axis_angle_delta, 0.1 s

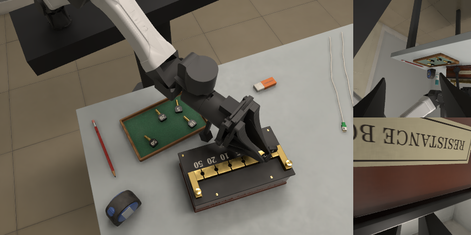R 724 -60 108, 93 35 -9, -35 94 2, 20. L 214 92 154, 37 -71 -60, 77 59 -22, 75. Camera 848 -293 648, -46 20 -87, 48 88 -5

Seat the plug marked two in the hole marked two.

right position: 0.0 0.0 0.0; rotation: -0.21 0.66 0.72 0.6; gripper: 0.9
left position: 0.0 0.0 0.0
